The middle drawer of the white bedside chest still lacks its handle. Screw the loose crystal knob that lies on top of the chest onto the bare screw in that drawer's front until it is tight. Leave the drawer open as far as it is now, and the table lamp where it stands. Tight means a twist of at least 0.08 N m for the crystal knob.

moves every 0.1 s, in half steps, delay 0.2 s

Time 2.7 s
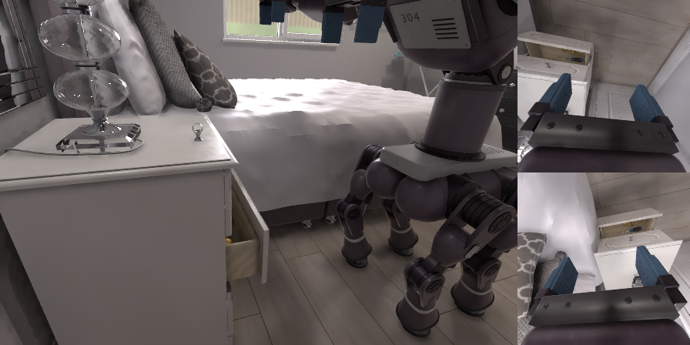C525 R507478487499600499531500405094e526448570 L536492386500600500531500405094e571458308

hold
R500510500e496514498 L500510500e494524500
R497530500500500497500e487538498 L498530501500500497500e484566500
R496550498502500496500e482556497 L497550500502500496500e474604501
R496554498e483556499 L496554498e470612502
R502542499e488544502 L502544499e470602502
R504526502500500503500e495530504 L504526502498500504500e471580506
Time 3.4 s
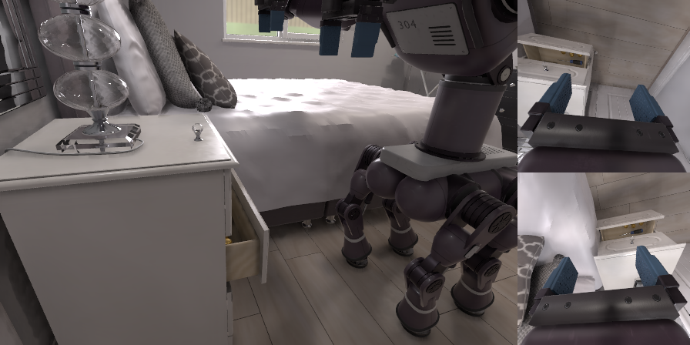C525 R506487486502600500531500405094e523457570 L536501386502600501531500405094e567475308

R503510500498500504500e501514504 Le480552507
R501500502e503506503 L498500501
Re501502502 L500496500
Re500500500 Le501500502
L500504500500500500500
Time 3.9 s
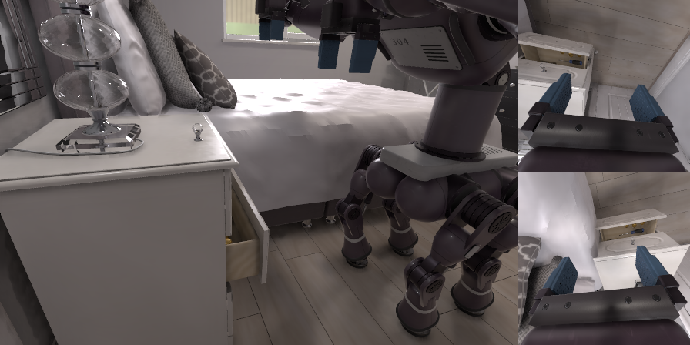C525 R507489487499600499531500405094e523461571 L536503386500600500531500405094e563486309

L500500500
R499504496500500500462
R486514480500498500500
R476524463500494500500e445564457
R465534440500492500500e431562438
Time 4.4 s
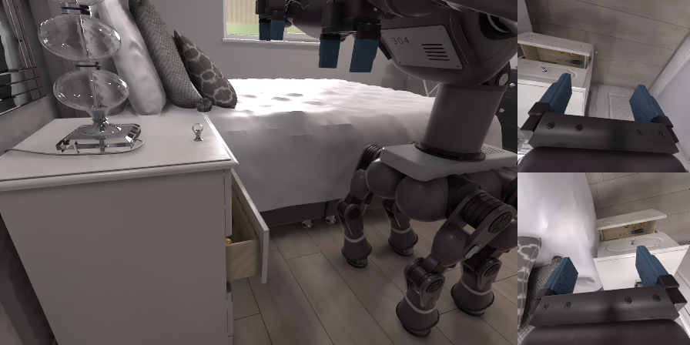C525 R506491485499600499531500405094e521464569 L536504386500600500531500405094e563486309

R455544425500492500500e431542428
R450548417500490500500e434534425
R450548417500490500500e441532424
R450548417500490500500e447528422
R450548419500490500500e454530424
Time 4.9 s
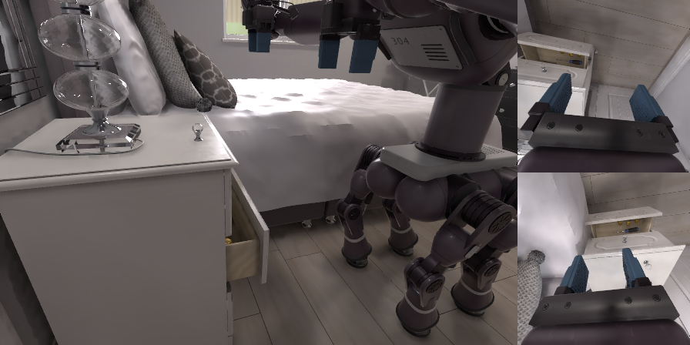C525 R495501468500600500539500408056e504476552 L536504386500600500531500405094e563486309

R450550419498490501500
R448550418498490501500
R448548418498490501500
R450548419498490501500
R450550419498490501500
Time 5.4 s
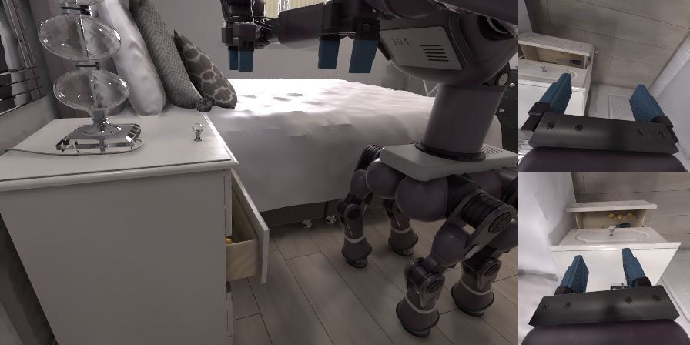C525 R483512447500600500546500411056e494485531 L536504386499600500531500405094e563486309

R448550418500490500500
R447548419500490500500
R448548421498490501500
R448548421498490501500e492514417
R452546425498490501500e495510420
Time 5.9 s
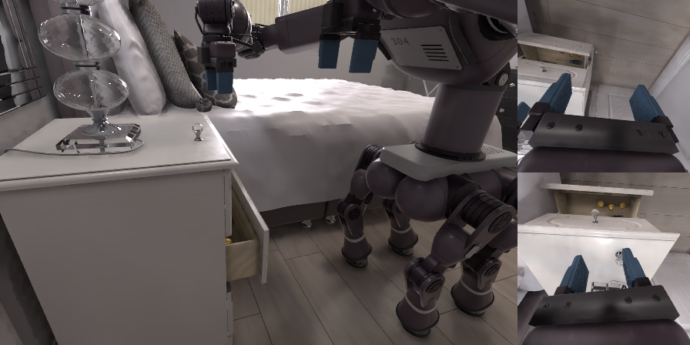C525 R470524427500600500554500416056e490493510 L536504386499600500531500405094e563486309

R461536439498492501500
R473528460
R484512482498498501500
hold
hold
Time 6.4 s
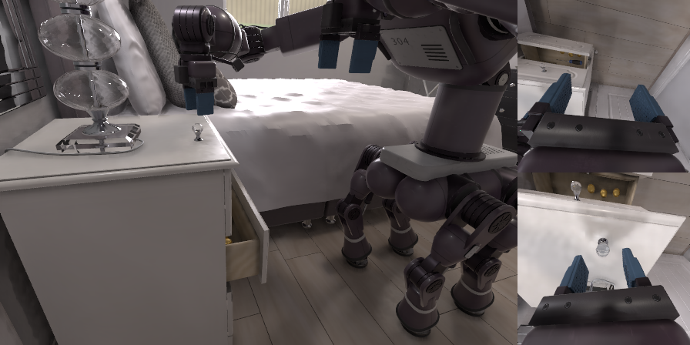C525 R462532413500600500559500419056e489494496 L536504386500600500531500405094e563486309

R500502500500500500500
R500502500500500500494
R500510500
R500520503
R498536504502500499500
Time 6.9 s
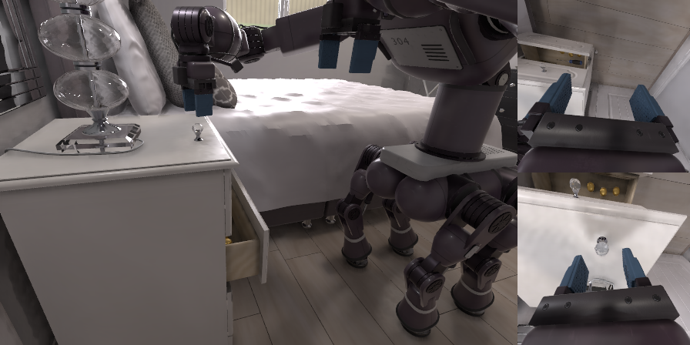C525 R462532413500600500559500419051e489495496 L536504386499600500531500405094e563486309

R498542504
R500546503
R501546502
R500538500
R500526500
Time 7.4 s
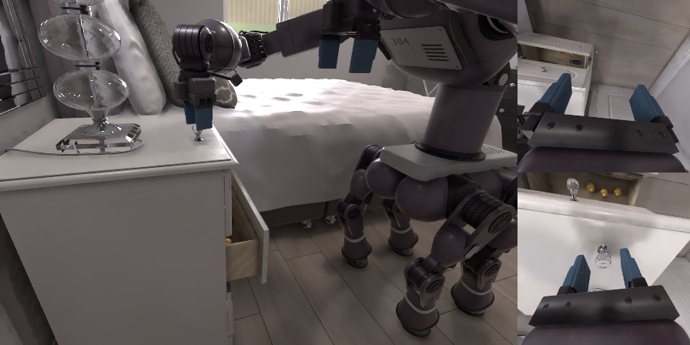C525 R462543414500600500559500419050e491499496 L536504386500600500531500405094e563486309

R500514500
hold
hold
R500500500500500500460
R500500500500500500460
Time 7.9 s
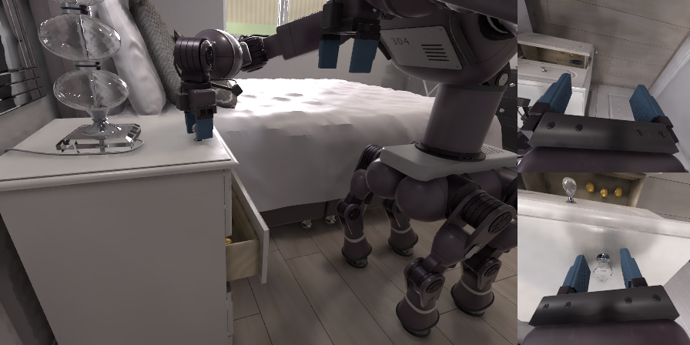C525 R462546414500600500559500419050e491501496 L536504386499600500531500405094e563486309

R500500500500500500460
R500500500500500500460
R500500500500500500471
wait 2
R500490500
R500480500
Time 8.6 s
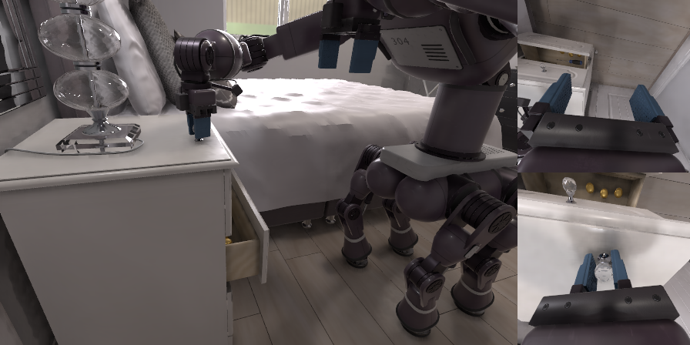C525 R462546414500600500559500419025e491501496 L536504386500600500531500405094e563486309

R500458500e493476504
R500444500e490468503
R497434500
R500440500
R500460500
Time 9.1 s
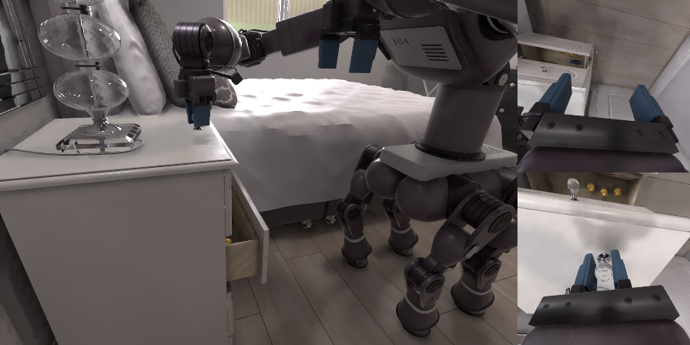C525 R462536414500600500559500419025e490496496 L536504386499600500531500405094e563486309

R500480500
R500498500
hold
hold
R517496504501498507500 L500500500500500500460
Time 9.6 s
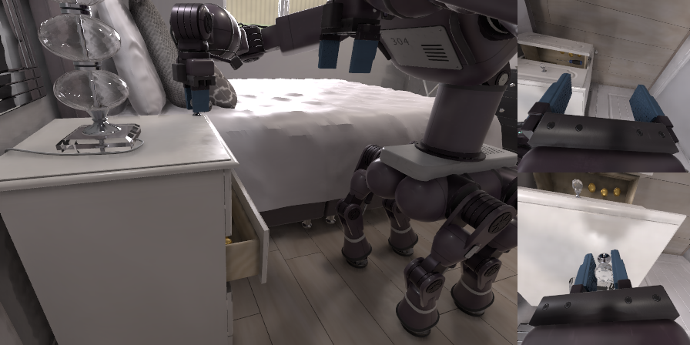C525 R462531414500600500559500419025e489494496 L536504386500600500531500405094e563486309

R536494509503496516500 L500500500500500500460
R562500518504494526500 L500500500500500500460
R582510522506494532500
R591528527507492533500 L500500500500500500460
R589540524509490535500e507516520 L500500500500500500460
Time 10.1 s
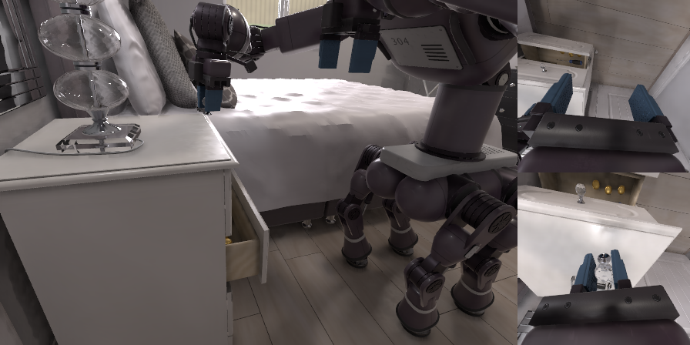C525 R473531417484599502561512421025e489495502 L536504386500600500531500405077e563486309

R582554525507490536500e509522513 L500500500500500500460
R573562524507490536500 L498504501
R566572525506490535500 L493520504498500501500e500498500
R558578524506488535500 L481542508498500504500e499492498
R550582525506488535500 L469566513499500508500e499490498
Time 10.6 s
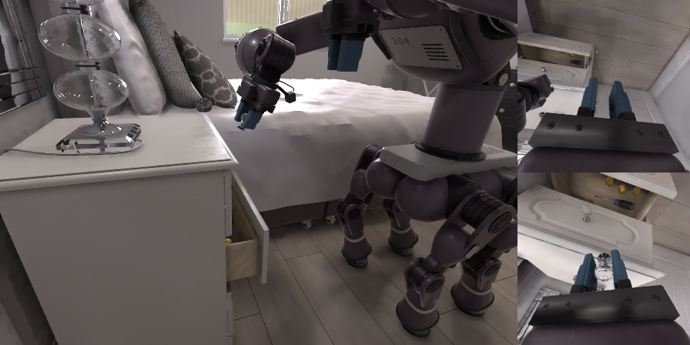C525 R492544423455589505560535428025e492502505 L536505386499600500531500405023e563486309

R545588525506488535500 L460586518501500510500e494512505
R535592525504488536500 L456598519501500510500
R531594527504486536500e523550493 L454600520501500510500
R526594525504484536500e525546492 L454600520500500513500
R524594525503484534500e526546491 L454600520500500513500
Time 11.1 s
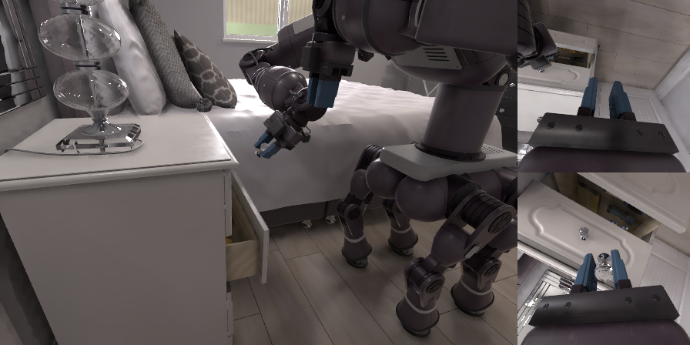C525 R503567430429571503553555435025e497514504 L526526390492600499531502405023e562492311

R522598529502484533500e530552492 L456602522500500513500
R520596530502482533500e530552492 L454600520499498511500e498566531
R520592530503482534500e535552491 L456600519499500511500e502568533
R520592533502482533500e538552489 L454600520499500511500e500562534
R520590536502482533500e542554491 L456600522500500513500e499554535
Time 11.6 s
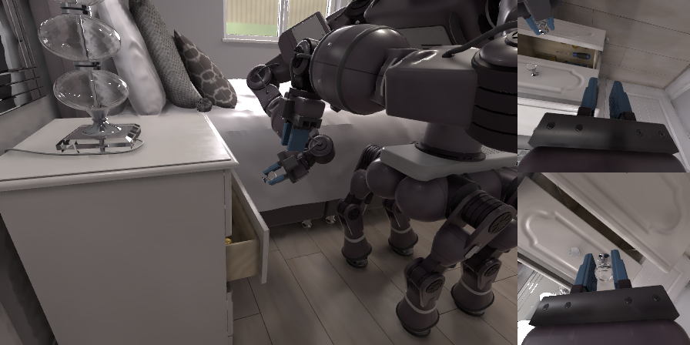C525 R508590436412547493542571444025e505527502 L515551395483599499531504405023e561507318

R523588536502482533500 L454598523500498513500e496552538
R527586538500482534500e564568514 L454598523499500511500e494550542
R528584539499482533500e582578535 L452598527499500511500e492550549
R532584547500482534500e596578545 L453598532498500510500e489548554
R534578542500482531500e595570532 L455592530499498508500e488546557
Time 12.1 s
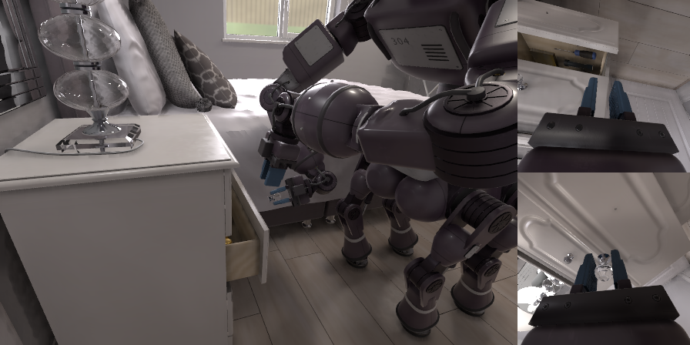C525 R513613446404520479528582449025e519542503 L503576401474597498531506405023e559520328

R530564538501486526500e582554519 L461574525498500507500e491536547
R521546527500490518500e559536508 L474554519500500506500e494526536
R510522515 L486526512
L495512504
R500500500
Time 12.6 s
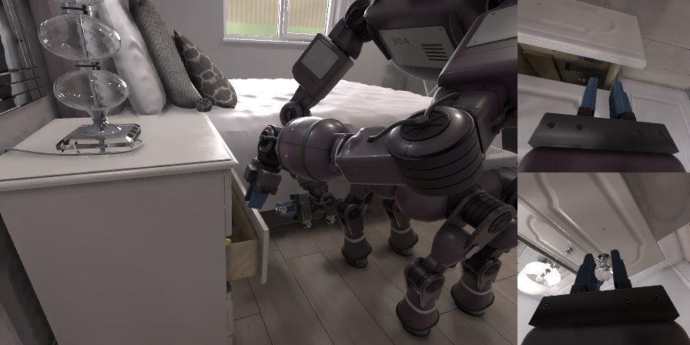C525 R519627453405500469516586452025e536554508 L495592406469595496531506405023e557527339

hold
hold
hold
L490512506500500503500
L479528513498500504500
L469542519498500504500
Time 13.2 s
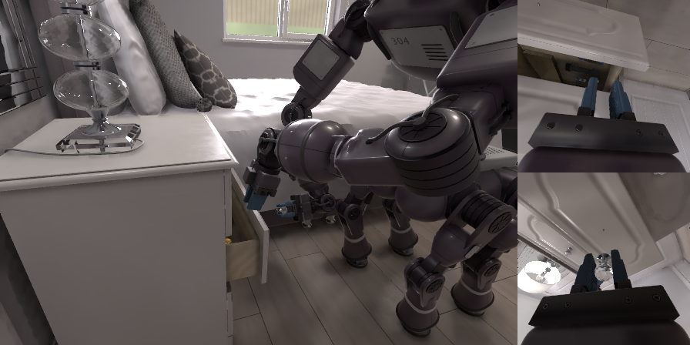C525 R519627453405500469516586452025e536554508 L494593407468595497531507405023e557528339

R498500501500500503500 L464548520498500504500
L470554520498500504500
L477556519500500503500e491518545
R502500499 L491548518503500495500
L503536516505500488500
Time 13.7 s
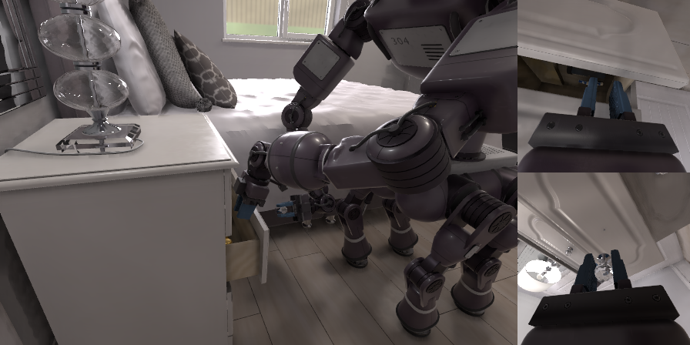C525 R519627454405499469515586452025e537554507 L487605411466594495531507405023e555533350

L516520515506502482500
L519508513506502482500
L515500508505500488500
L512500505502500493500
L514502507502500496500
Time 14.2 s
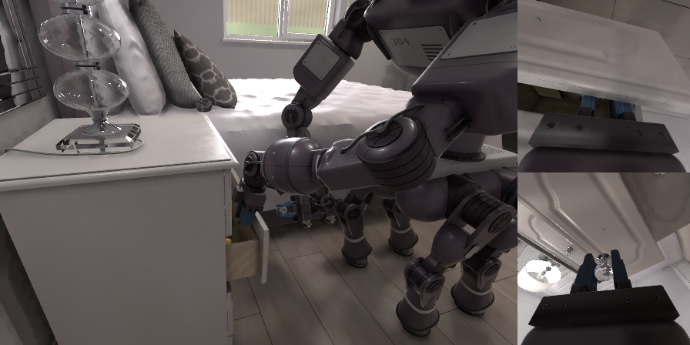C525 R519627453405499469515586452025e537555507 L489610415477597500531507405023e554534354

L518500509502500496500
L522500510502500493500
L527500514502500493500
L531500515502500493500
L537500519502500490500
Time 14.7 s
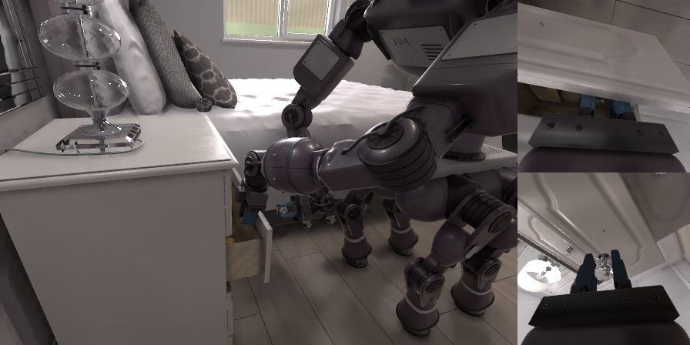C525 R519627453405499469515586452025e537555507 L492610416482598501531507405023e554535354

L540500519504500489500e505504496
L541500520504500489500e505504496
L541500520504500489500e506504498
L538500520504500489500
L534498518503500492500
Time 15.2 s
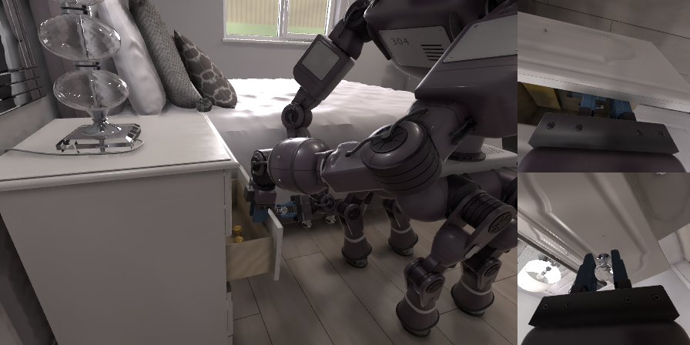C525 R519627453405499469515586452025e536555507 L501611419490599504531507405022e556536353

L531498515502500493500
L526498512502500493500
L520498512
L513498510502500496500
L509498511
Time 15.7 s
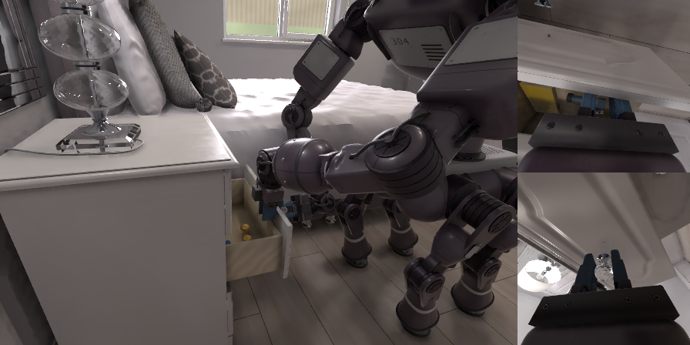C525 R519627453405499469515586452025e537555507 L507611422496600506531507405023e557537353

L494498518
L478498529
L462498545
L455500555499500498500
L459502566
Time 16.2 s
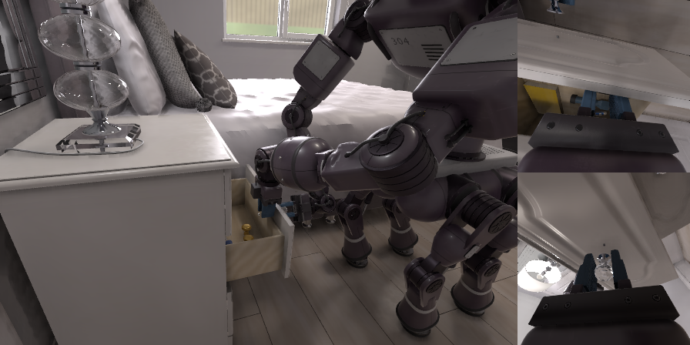C525 R519627453405499469515586452025e537555507 L502610429498600507531507405023e555537359

L463506568499500496500e469490584
L475518563e476492583
L479528552500500497500
L490548535
L496560520
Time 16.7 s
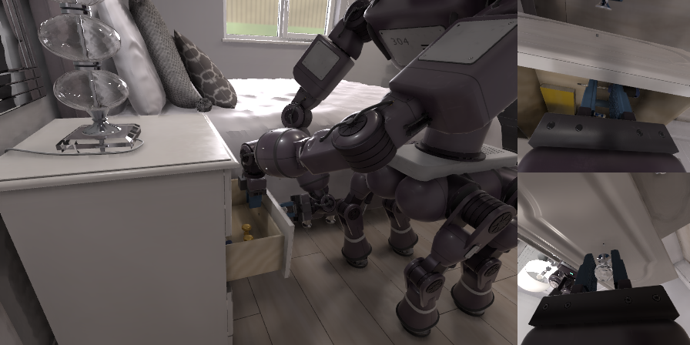C525 R519627453405499469515586452025e536555507 L496614443501600506531506405023e549536379

L501556510
L501540504
L500520500
hold
hold
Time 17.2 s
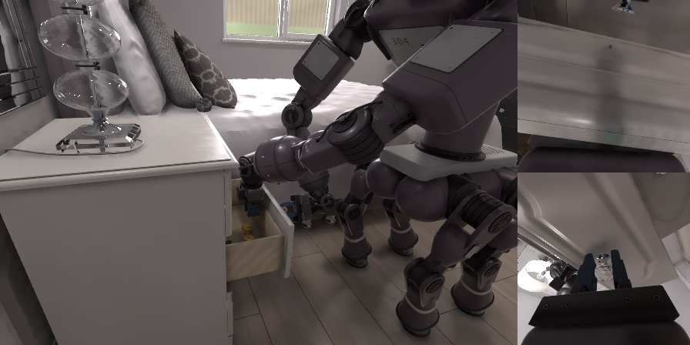C525 R519627453405499469515586452025e536555507 L495625446501600506531506405023e551538391

hold
L500500500
R497500500 L503508503499500498500
R490502501 L509522508
R483504499 L515524511499502498500
R482504497500500497500 L515516508
R483502496 L508504503
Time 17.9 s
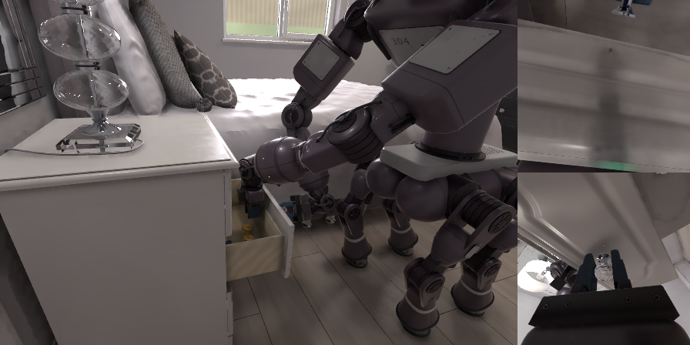C525 R518627454405499469515586452025e536554507 L496628446502600506531505405023e552539394

R483502499 L507500502
R487502500
hold
hold
L505500503500500500477
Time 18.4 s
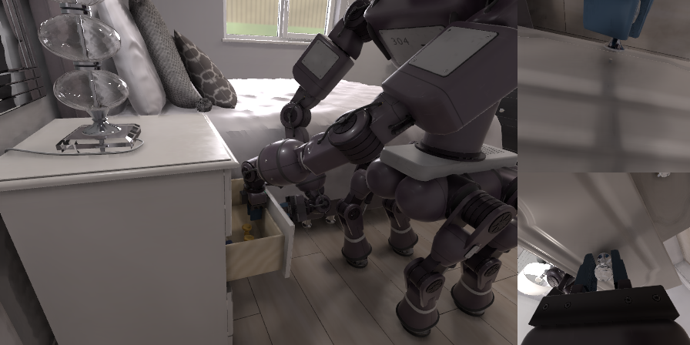C525 R514628453405501469516586452025e535554507 L497629447502600506531505405023e552539394

hold
hold
hold
hold
hold
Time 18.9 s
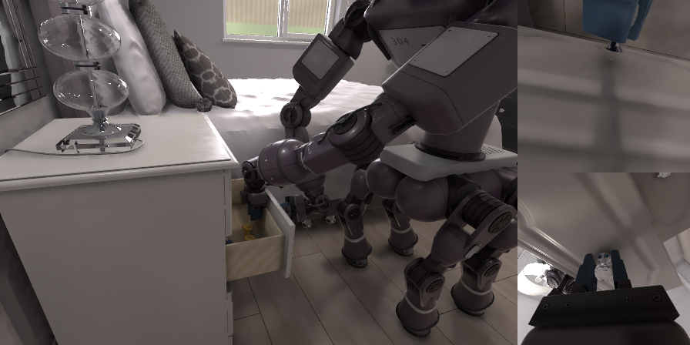C525 R514628453405501469516586452025e535554507 L498628448502600506531505405009e553539394

hold
hold
R494500500
R490500498
R489500496
R493500498
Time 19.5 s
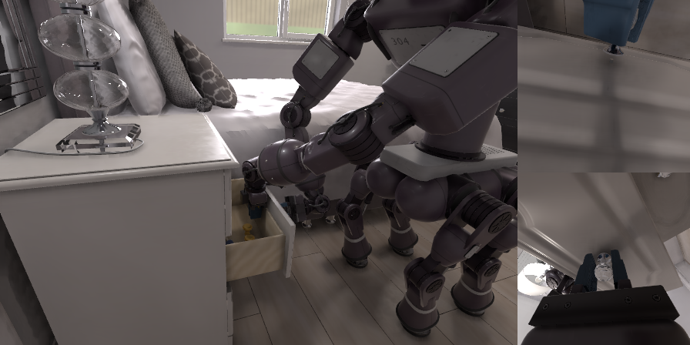C525 R513628453405501469516586452025e535554507 L498628448502600506531505405009e553539394

R496500498
R496500498496500498500
R496500498471500491500
R497502500445500481500e505502506
R497500500427500476500
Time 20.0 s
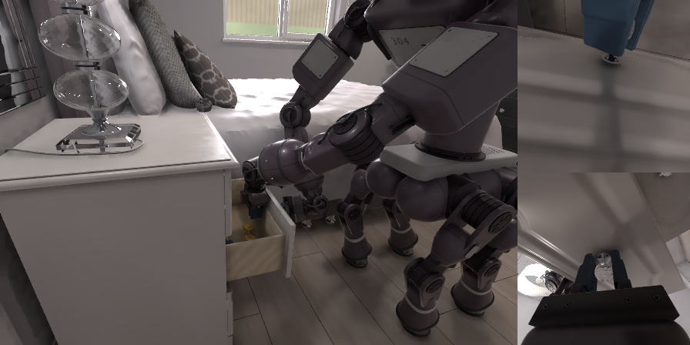C525 R512628452405500469518582446025e535554507 L498628448502600506531505405009e553539394

R498500501423502474500
R498500501423502474500e509504513
R497498503427500476500
R498498504438500479500
R500498506453502485500
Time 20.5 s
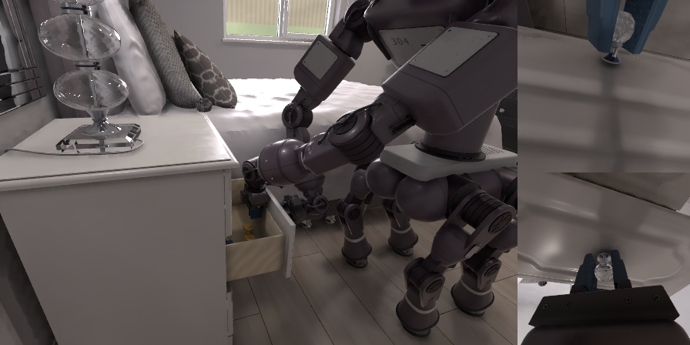C525 R513628452405500469530529409025e537555510 L498628448502600506531505405009e553539394

R502498506474502491500
hold
R504498507
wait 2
R500500500500500500500
hold
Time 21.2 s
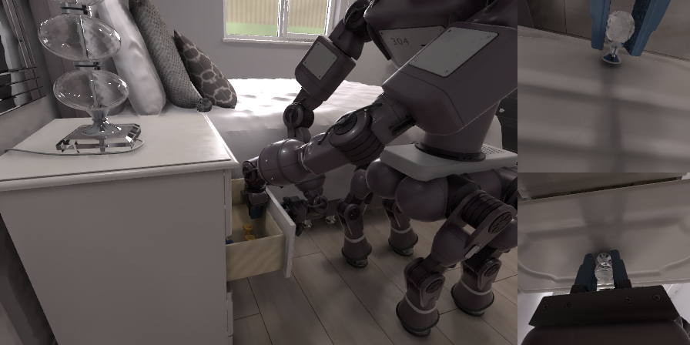C525 R513628452405501469531507405025e539555511 L498628448502600506531505405009e553539394

hold
hold
R500500500500500500510
R500500500500500500509
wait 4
R500500497
R501500492
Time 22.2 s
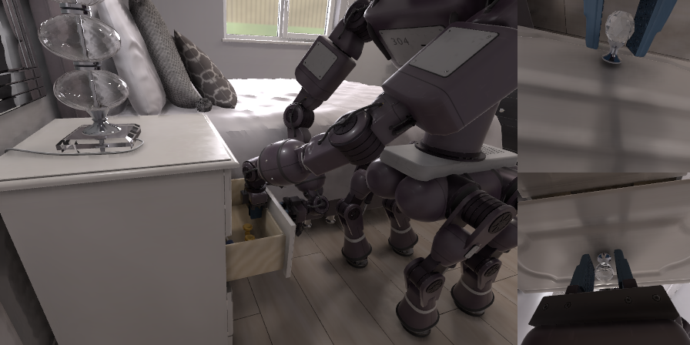C525 R513628452405501469531507405034e539555511 L498628448502600506531505405009e553539394

R501506489
R499520493
R497526503
R495518512
R494500518
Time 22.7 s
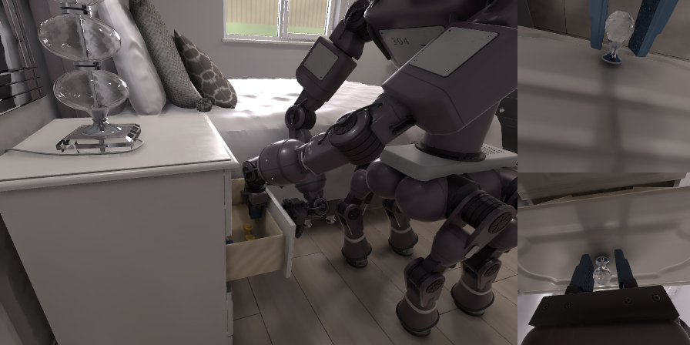C525 R512631451405500469531507405035e541557508 L498628448502600506531505405009e553539394

R495482515
R498468504
R500460503
R500464497
R504480489e487494498
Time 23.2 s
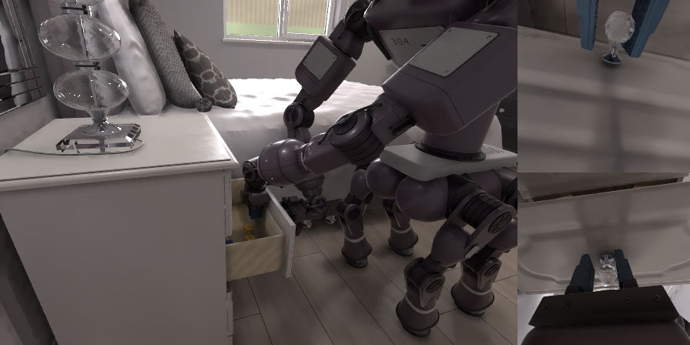C525 R512627452405501469531507405035e538555513 L498628448502600506531505405009e553539394

R506500482
R504520486
R502534496
R502540499
R500534503
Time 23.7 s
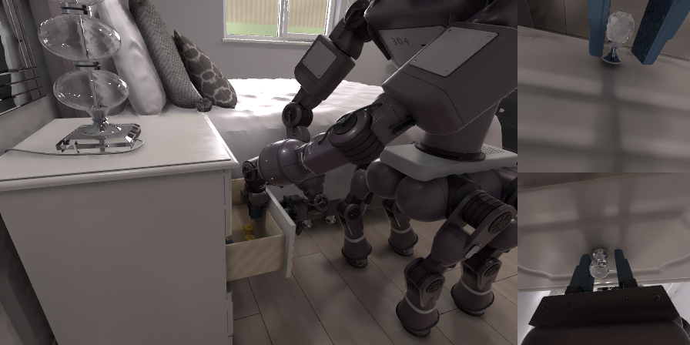C525 R512628450405500469531507405034e539555510 L498628448502600506531505405009e553539394

R496520514499500498500
R496500520
R495480515
R498466504
R498460501e470480520
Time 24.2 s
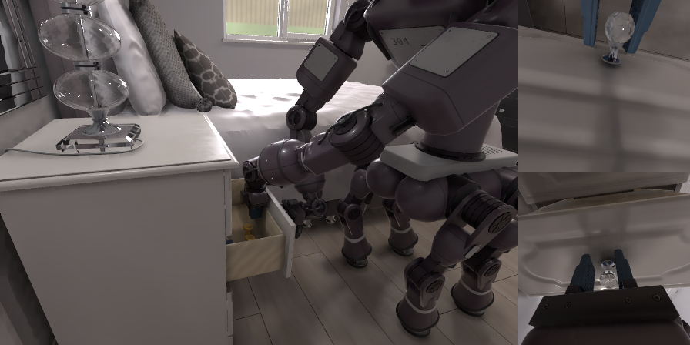C525 R512630453405501469531507405035e540556511 L498628448502600506531505405009e553539394

R500464497e474484512
R502480487
R504500480
R504520486
R503532497
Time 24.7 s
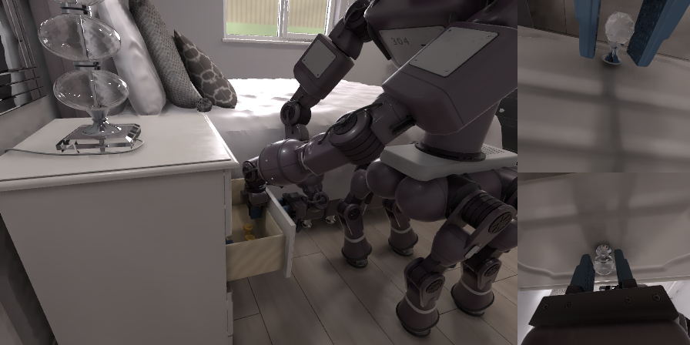C525 R512624450405501469531507405034e536554512 L498628448502600506531505405009e553539394

R502540499
R500536503
R498520513
R496500520
R495480515
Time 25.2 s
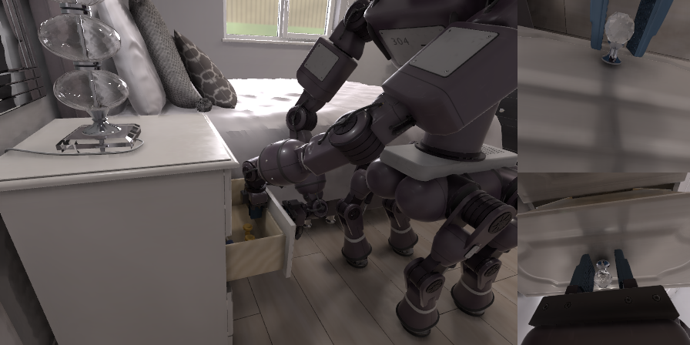C525 R512632451405500469531507405034e542557508 L498628448502600506531505405009e553539394

R498466504
R498460501e470480520
R500466497e474484512
R502480487
R504500483
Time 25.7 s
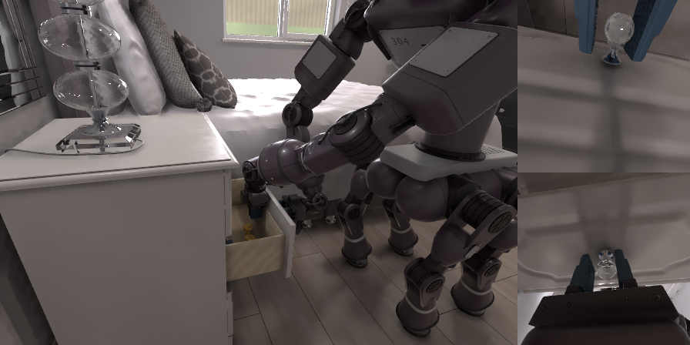C525 R512625452405501469531507405035e536554513 L498628448502600506531505405009e553539394

R504520486
R502534496
R502538499
R500534503
R496520514
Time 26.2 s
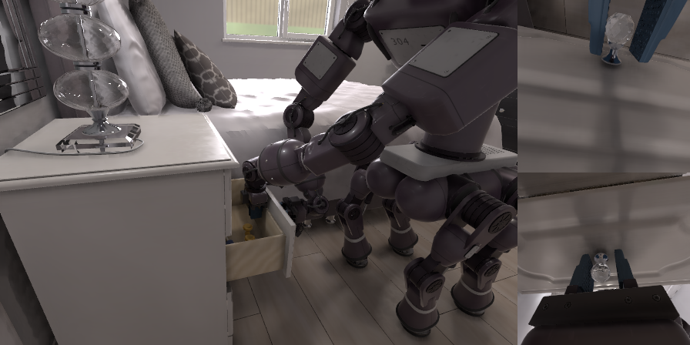C525 R512629450405500469531507405035e540556509 L498628448502600506531505405009e553539394

R496502520
R495480515
R500466503
R498458501e470480520
R500466497e474484512
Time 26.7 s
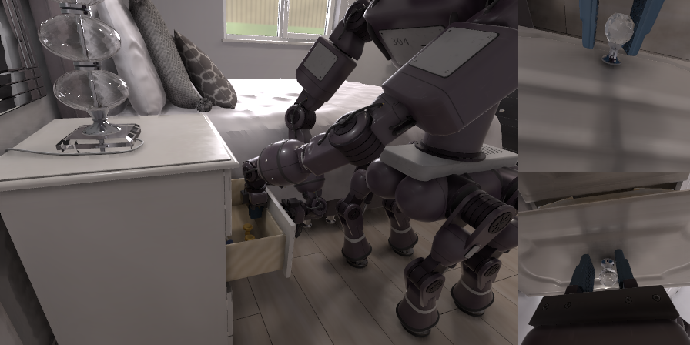C525 R512629452405501469531507405035e539555512 L498628448502600506531505405009e553539394

R502480487e487494498
R506500482
R504518486
R502534496
R502540499
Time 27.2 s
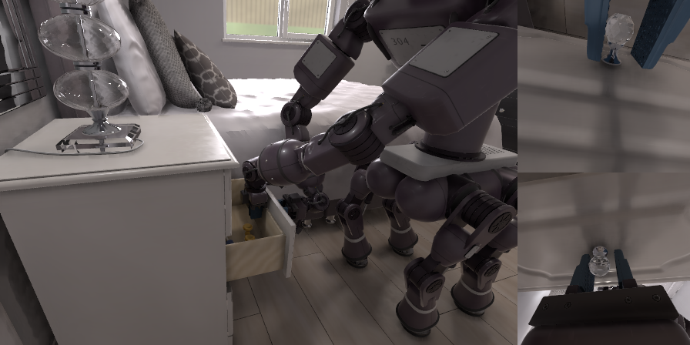C525 R512626450405501469531507405035e537554511 L498628448502600506531505405009e553539394

R501534502
R500520506
R499508508
R498502507
hold
